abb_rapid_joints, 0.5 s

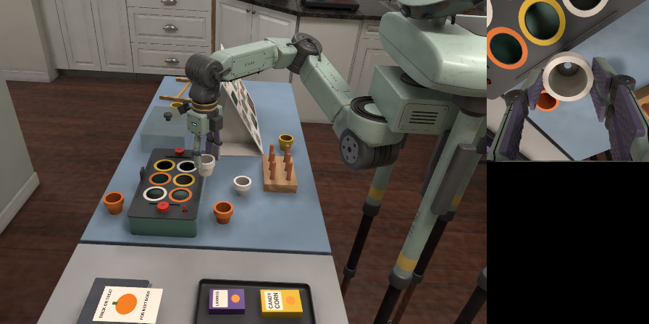R joints 70 109 -78 116 -67 92 82, 637 -57 145, -1 0 -100, -55 -83 1, 51. Torso joints 603. Base. Camera 547 804 710, -1 -83 -55, -100 -2 5
MoveAbsJ [69.6,109.5,-78.5,115.7,-67.2,91.9,81.8], vmax, fine, tool0;
g_MoveTo 51.1;
Set_torso [603.2];
Set_base [0.0,0.0,0.0];

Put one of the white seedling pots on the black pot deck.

MoveAbsJ [50.6,111.1,-84.7,95.3,-68.6,93.1,80.1], vmax, fine, tool0;
g_MoveTo 46.5;
